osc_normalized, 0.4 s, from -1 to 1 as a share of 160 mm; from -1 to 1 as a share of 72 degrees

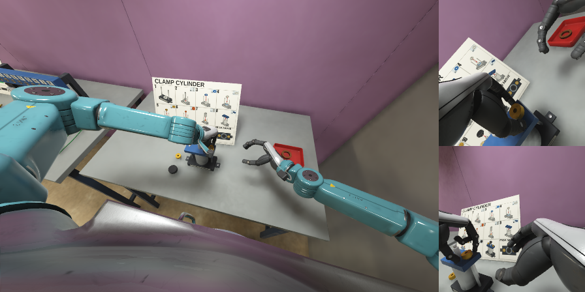R 426 -7 154, 2 86 -50, 98 9 19, 46, tips 15 17 125, 21 77 125, 4 77 125. L 427 139 145, 0 0 -100, -97 24 0, 19, tips 15 -23 124, 15 -71 126, 7 -43 74. Base. Head 14 54. Camera 102 18 633, 57 14 -81, 25 -97 0

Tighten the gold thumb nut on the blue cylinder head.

[0.000, 0.000, 0.000, 0.000, 0.000, 0.000, 0.04, 0.000, 0.000, 0.000, 0.000, 0.000, 0.000, 0.000, 0.000, 0.000, -0.005, 0.002, 0.004, -0.001, 0.000, 0.460, 0.60, 0.000, 0.000, 0.000, 0.000, 0.000, 0.000, 0.000, 0.000, 0.000, 0.000, 0.000, 0.000, 0.000, 0.000]
